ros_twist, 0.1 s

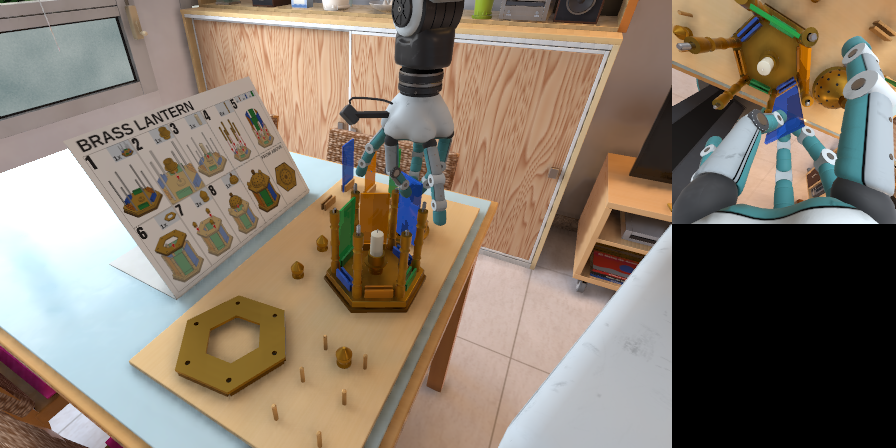R 478 -101 183, -4 1 -100, -13 -99 -1, 3, tips 0 -8 147, 93 -31 143, 7 8 147, -6 8 148, -93 -30 143. Camera 146 329 488, 63 -52 -58, -64 -77 -1

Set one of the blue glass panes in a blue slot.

twist: {linear: {x: 0.000, y: -0.001, z: -0.070}, angular: {x: 0.00, y: 0.00, z: 0.00}}
gripper: {position: 0.000}
thumb: {thumb_x: 0.000, thumb_y: 0.000, thumb_z: 0.000}
index: {index_x: 0.000, index_y: 0.000, index_z: 0.000}
middle: {middle_x: 0.000, middle_y: 0.000, middle_z: 0.000}
ring: {ring_x: 0.000, ring_y: 0.000, ring_z: 0.000}
little: {little_x: 0.000, little_y: 0.000, little_z: 0.000}
